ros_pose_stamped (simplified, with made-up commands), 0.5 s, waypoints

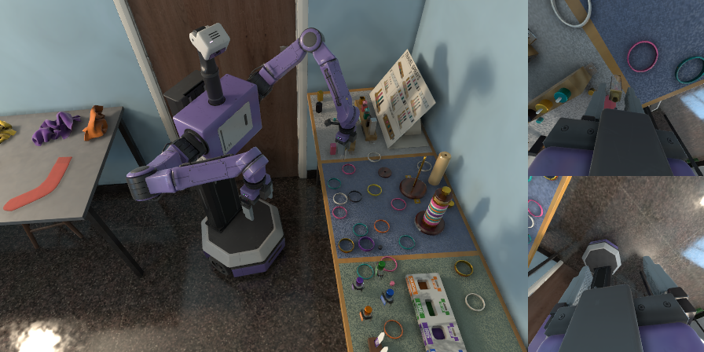R 451 -270 313, 0 0 -100, 0 -100 0, 94. L 473 319 66, 0 0 -100, -7 -100 0, 36. Base. Camera 925 -753 1263, -43 48 -77, 80 59 -9
right_pose: {position: {x: 0.4508, y: -0.2696, z: 0.3132}, orientation: {x: -1.000, y: 0.000, z: 0.000, w: 0.001}}
right_gripper: {position: 0.0940}
left_pose: {position: {x: 0.4728, y: 0.3190, z: 0.0662}, orientation: {x: -0.999, y: 0.036, z: -0.001, w: 0.001}}
left_gripper: {position: 0.0365}
base: {forward: 0.0000, left: 0.0000, turn_left: 0.000}

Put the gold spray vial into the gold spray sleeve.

right_pose: {position: {x: 0.4502, y: -0.2697, z: 0.3134}, orientation: {x: -1.000, y: 0.000, z: 0.000, w: 0.001}}
left_pose: {position: {x: 0.4726, y: 0.3191, z: 0.0820}, orientation: {x: -0.999, y: 0.035, z: 0.000, w: 0.001}}
left_gripper: {position: 0.0002}
base: {forward: -0.0001, left: 0.0000, turn_left: 0.000}
